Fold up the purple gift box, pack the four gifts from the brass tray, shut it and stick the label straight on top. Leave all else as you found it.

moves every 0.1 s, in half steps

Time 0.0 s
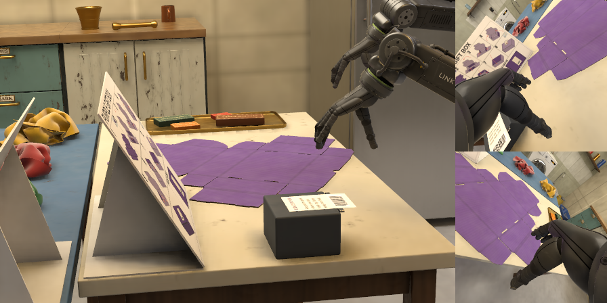C515 R575582709500600500403500524081t513490603i518589604m503590605r489590602l476588586e669544731 L555592601500600500597500476080t513510603i518411604m503410605r489410602l476412586e636572555

R502498499 L502498499
B503500498
B512499495
B525499490
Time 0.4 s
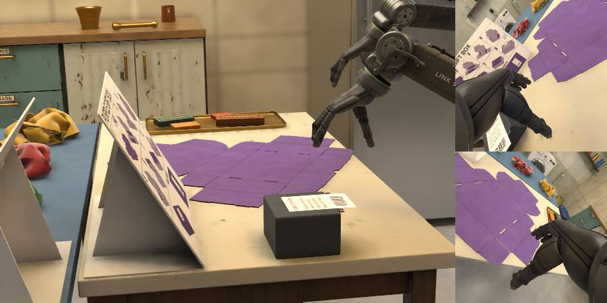C515 R574582711500600500403500525081t513490603i518589604m503590605r489590602l476588586e668544732 L553591603500600500597500475080t513510603i518411604m503410605r489410602l476412586e634572556

B536498484
B545498480
L496504500 B551497477
B555497476
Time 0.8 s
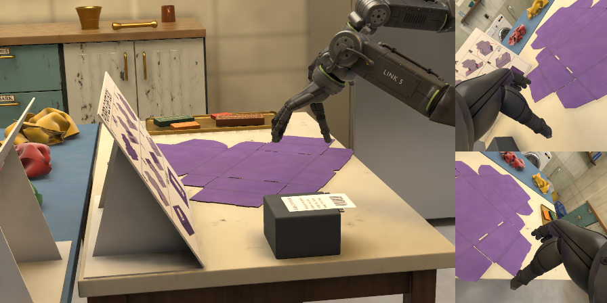C515 R560582724500600500405500531081t513490603i518589604m503590605r489590602l476588586e657544738 L532592617500600500595500469080t513510603i518411604m503410605r489410602l476412586e613572564

B555496476
B552497477
B546497480
B537498484
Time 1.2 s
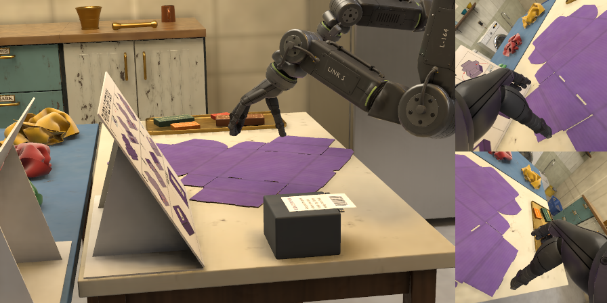C515 R547583738500600500407500537081t513490603i518589604m503590605r489590602l476588586e644544746 L512592634500600500593500463080t513510603i518411604m503410605r489410602l476412586e589572575

B526499488
B515500493
hold
hold
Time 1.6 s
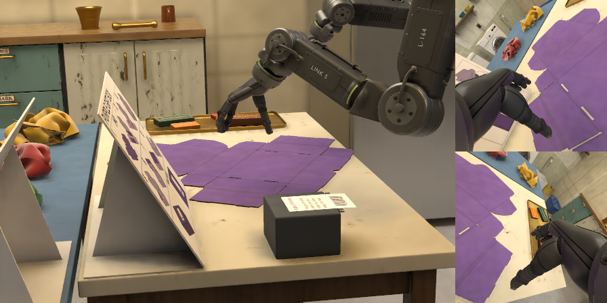C515 R544582742500600500408500538081t513490603i518589604m503590605r489590602l476588586e640544749 L508592638500600500592500462080t513510603i518411604m503410605r489410602l476412586e581572579

hold
hold
hold
hold
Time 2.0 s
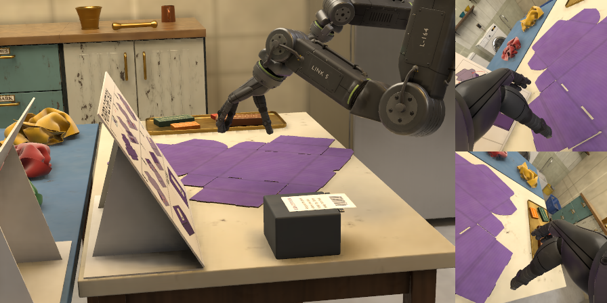C515 R544582742500600500408500538081t513490603i518589604m503590605r489590602l476588586e640544749 L508592638500600500592500462080t513510603i518411604m503410605r489410602l476412586e581572579

hold
hold
hold
Li499500500m500506500r500501500
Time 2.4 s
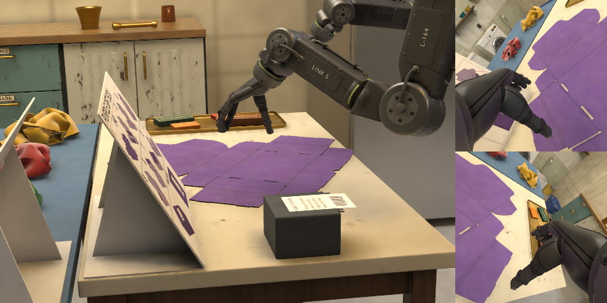C515 R545582742500600500408500538081t513490603i518589604m503590605r489590602l476588586e640544749 L508592638500600500592500462080t513510603i518411604m503411605r489410602l476412586e581572579

Li498500500m500528495r500517501l501507503
Li496500500m501547477r501544490l503531505
Li496500500m502543464r502553464l506551489
Lm502524467r502537456l505546464
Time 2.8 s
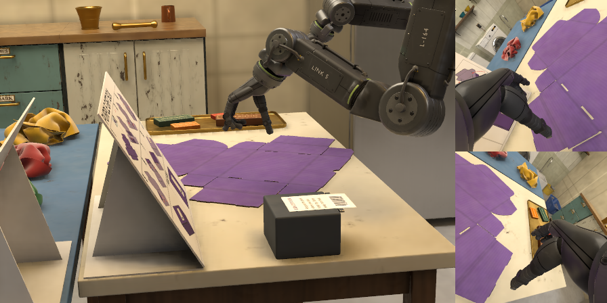C515 R544582742500600500408500538081t513490603i518589604m503590605r489590602l476588586e640544749 L508592638500600500592500462064t513510603i514411604m504456584r490454591l477444590e581572579

Lm502507481r501513467l505523461
Lm500502493r501501488
Lm500501495l500500494
Lr500500498l500500498
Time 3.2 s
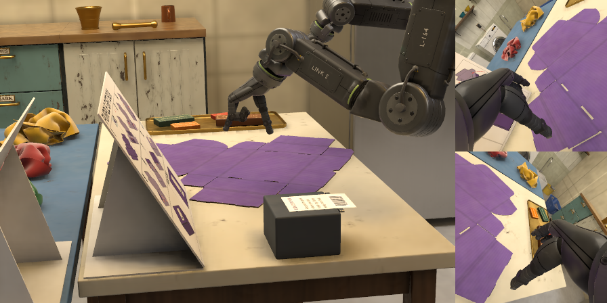C515 R544582742500600500408500538081t513490603i518589604m503590605r489590602l476588586e640544749 L508592638500600500592500462060t513511603i513412604m505464564r492467559l482468552e581572579

Ri499500500m500494500r500499500 Lr500500496l500500498
Ri497500500m500472495r500483501l501493503 Lr500499497l500499498
Ri496500500m501453477r501456489l503469505 Lr500500499
Ri496500500m502457464r502447464l506449488
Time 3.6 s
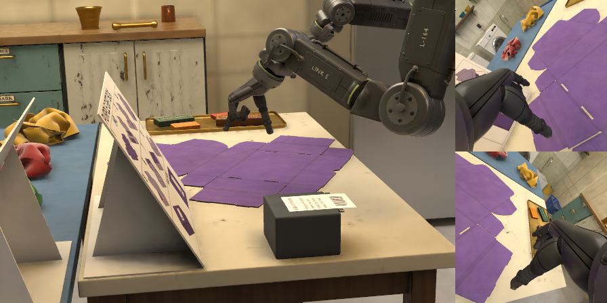C515 R544582742500600500408500538068t513490603i514589604m503551592r490558598l478568591e640544749 L508592638500600500592500462060t513511603i513412604m505464563r492466556l482467550e581572579

Rm502476467r502464455l505454464
Rr501487468l505477461 Lr500500499
Rm500498493l501497476
Rm500499495r500500498l499502493
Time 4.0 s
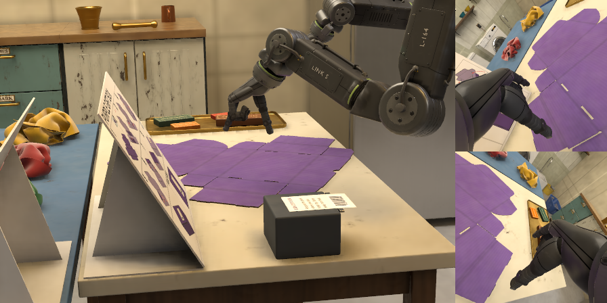C515 R544582742500600500408500538060t513489603i513588604m505537566r491533559l482533552e640544749 L508592638500600500592500462060t513511603i513412604m505464563r492466555l482467550e581572579

R499500498500498500500t500502501i500497501r500501497l500500497 L497498499500502500500t500497501i500503501
R486502494499484503500t500508501i500492499 L486498503504514503500t500492501i500508499
R472506490499470507500t500510498i500488493 L471498506505526504500t500490498i500512493
R462510488498458510500t500512494i500488489r500500499 L460498510507536505500t500489493i500512489
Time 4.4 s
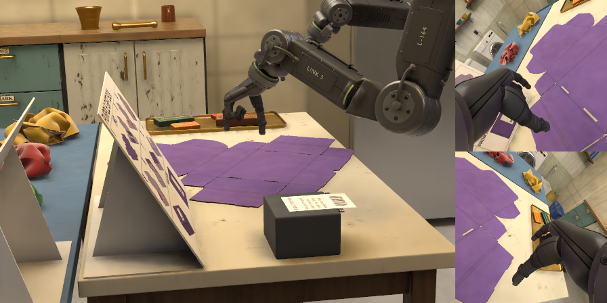C515 R541583741498600499404498528047t512497603i513575601m505536563r491534556l482532550e639544749 L505591639499600501588502453044t513501604i513424601m505464563r492466555l482467550e579571578

R459512486498454510500i500490488 L455498510507538505500t500489488i500510488
R457510487498452510500i500497494 L455498510508540507500t500490488i500503494
R457510487498452510500i500497496 L455498508508540507500t500495493i500503496
R458510488498452510500t499495490 L455496508508540507500t500497498i500499500
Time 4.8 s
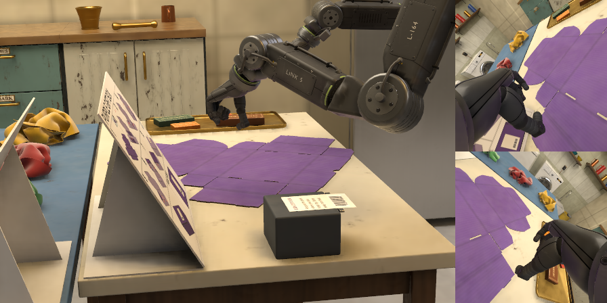C515 R534585739494600497400494500033t514507602i513569592m505536563r491534556l482532550e635543749 L497592641496600506575506434030t513491591i513431592m505464563r492466555l482467550e571567575

R458510488498452510500t499500488 L455496510508540507500t500496500i500505498m500500499l500500499
R456510489497454511500 L455496510508540507500t500499499i500501499m500499500l500501500
R455510487497454511500t500504494 L455498508510540506500t500498500i500503500l500500499
R458510488499454512500t500503497 L453498509510540506500t500501499i500499500l500500501
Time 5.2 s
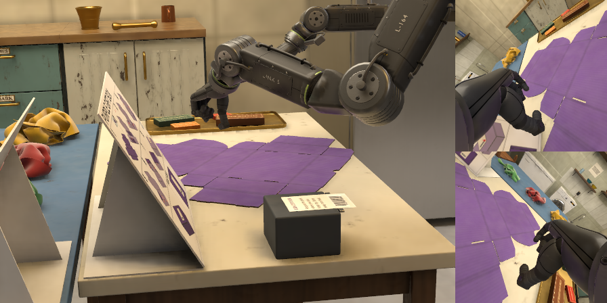C515 R526588737490599493404488473031t513509592i513568591m505536563r491534556l482532550e627543749 L489591643495599511557512419027t513488591i513434591m505463562r492467555l482467549e562563573

R457510487499452512500t500503500i501496500m500500499r500500499 L453498509508540507500
R458510488498452510500t500500501i500500501 L455496510507540505500i500499500
R458510488498452510500t500501499i500501500 L455496510507540505500
R458510488498452510500 L455496510507540505500
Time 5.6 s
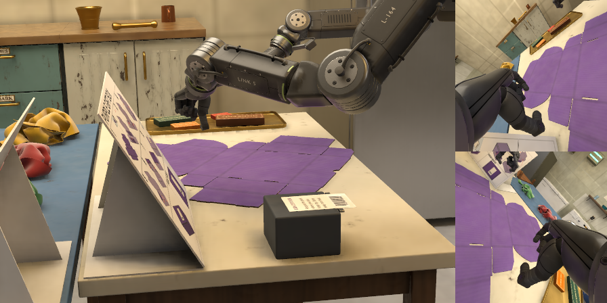C515 R518590735486598489417482447029t513511591i513567591m505536562r491534555l482532550e617543745 L481591645496599516535517408029t513489591i513433591m505463563r492467555l482467550e553557576

R459510487498456510500t500501499m500500501 L457496509508538507500
R472506490499468507500 L470496507507526505500
L486496503
L498496501501504502500
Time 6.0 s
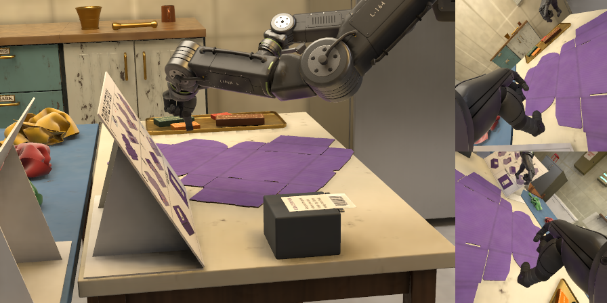C515 R513591734485598485428479434028t513511591i513568591m505536563r491534555l482532550e606543741 L476591646496598521521521405029t513489591i513433591m505463563r492467555l482467550e546553581

hold
hold
hold
hold
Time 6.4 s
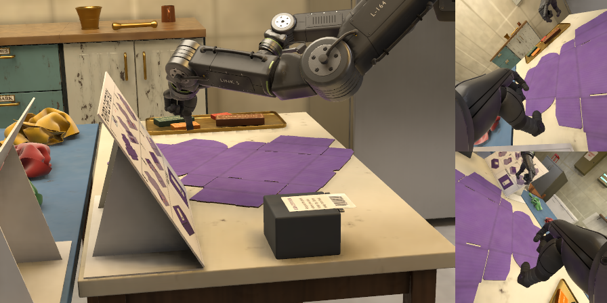C515 R513591734485598486428479434028t513511591i513568591m505536563r491534555l482532550e606543741 L476591647496598520521521404029t513489591i513433591m505463563r492467555l482467550e546553581

hold
R502496499 L504498498
hold
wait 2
R504500498
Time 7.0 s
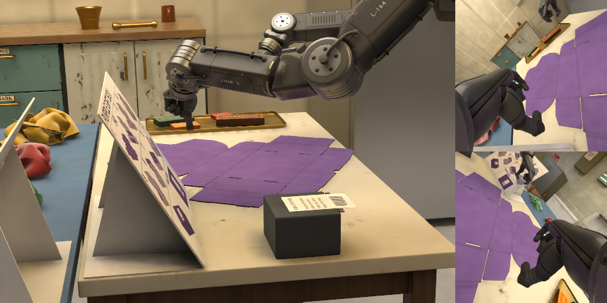C515 R513591734485598486428479434028t513511591i513568591m505536563r491534555l482532550e606543741 L476591646496598520521521404029t513489591i513433591m505463563r492467555l482467550e546553581

R504508498e497508499 L502506499e497508504
R504522498e497524499 L502522499e497524504
R502540499e496542497 L502540499e498542505
R502556499e495554496 L502556499e500552504
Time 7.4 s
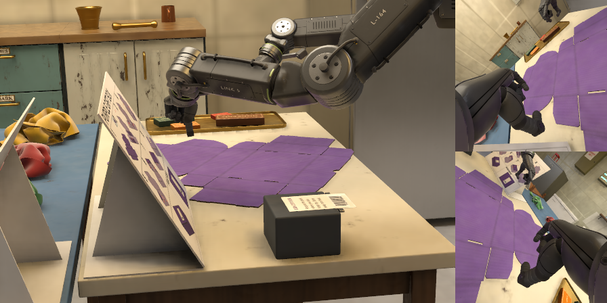C515 R513595734485598486428479434028t513511591i513568591m505536563r491534555l482532550e606546741 L476596646496598520521521404029t513489591i513433591m505463563r492467555l482467550e546556581

R502564499e495558494 L502564499e500556504
R502564499e495558494 L502564499e500556504
R502558499e495556496 L502558499e500554504
R502552499e496554497 L502554499e497554504
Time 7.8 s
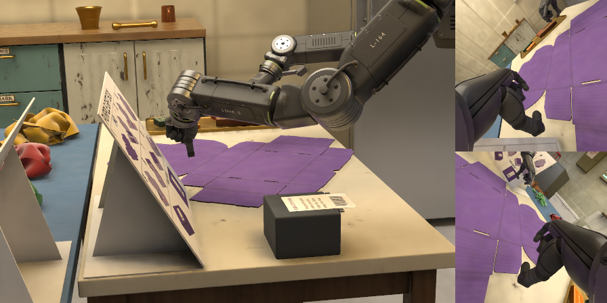C515 R513607734485598486428479434028t513511591i513568591m505536563r491534555l482532550e606556740 L476607646496598520521521405029t513489591i513433591m505463563r492467555l482467550e546566581

R502550499e497554499 L502552499e499554503
R502544499e498552501 L502544499e498552501
R502530499e499540503 L502528499e497540499
hold
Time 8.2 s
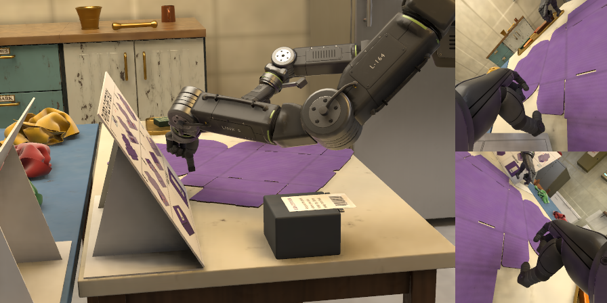C515 R513613734485598486428479434028t513511591i513568591m505536563r491534555l482532550e606565740 L476613646496598520521521404029t513489591i513433591m505463563r492467555l482467550e546575581

hold
hold
hold
R499516498 L501516502
R497532499 L499532503
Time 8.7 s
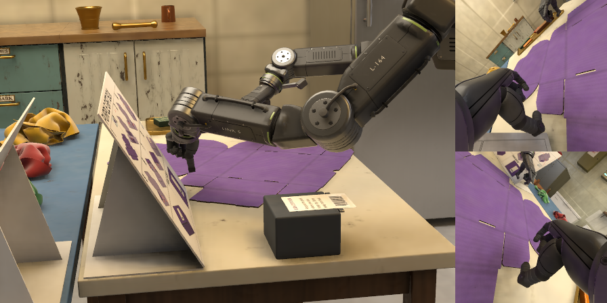C515 R513614734485598486428479434028t513511591i513568591m505536563r491534555l482532550e606566740 L476614646496598520521521404029t513489591i513433591m505463563r492467555l482467550e546576581

R497544499 L498544505
R498544501 L498544505
R500530500 L499532503
hold
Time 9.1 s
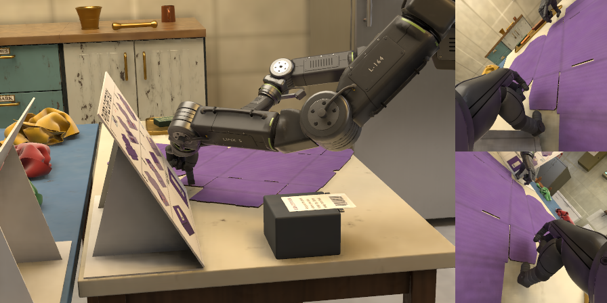C515 R512622734485598485428479434028t513511591i513568591m505536563r491534555l482532550e603567737 L475622647496598520521521404029t513489591i513433591m505463563r492467555l482467550e546577584

hold
hold
R502500499
R502502499 L502502499
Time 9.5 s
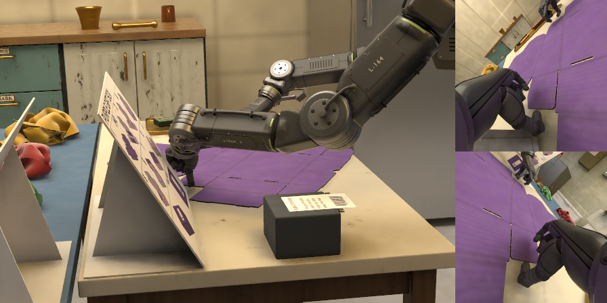C515 R513622734485598486428479434028t513511591i513568591m505536563r491534555l482532550e603568737 L475622647496598520521521404029t513489591i513433591m505463563r492467555l482467550e546577584

R500506500501500502500 L502506499
R502508499 L502508499
R502510499 L502508499
R502510499 L502508499
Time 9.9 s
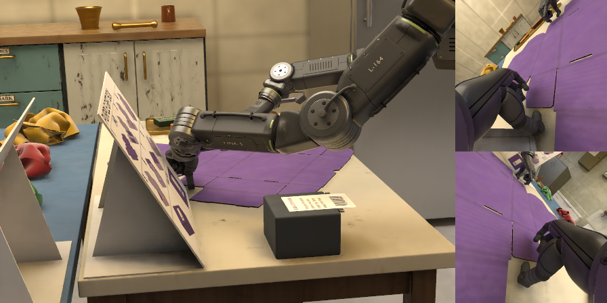C515 R512624734484598486428479434028t513511591i513568591m505536563r491534555l482532550e603568736 L475624647496598520521521404029t513489591i513433591m505463563r492467555l482467550e546577585

R502510499 L504510498
R502498499 L502496499
hold
Rt500499500 L500496500
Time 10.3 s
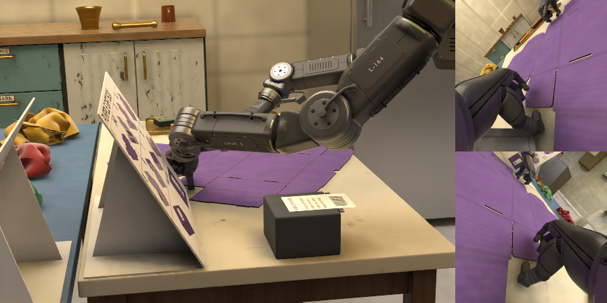C515 R512624734484598486428479434028t513511591i513568591m505536563r491534555l482532550e602568736 L475624647496598520521521404029t513489590i513433591m505463563r492467555l482467550e546577585

hold
hold
hold
R501500497 L503500501
R502500495 L504500503
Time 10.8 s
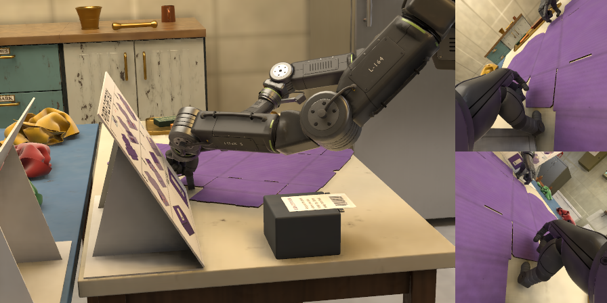C515 R512624734484598486428479434029t513511590i513568591m505536563r491534555l482532550e603568736 L475624647496598520521521404029t513489590i513433591m505463563r492467555l482467550e546577585

R500500491 L505500506
R498500488 L507500510
R497500486 L507500512
R497500486 L507498512
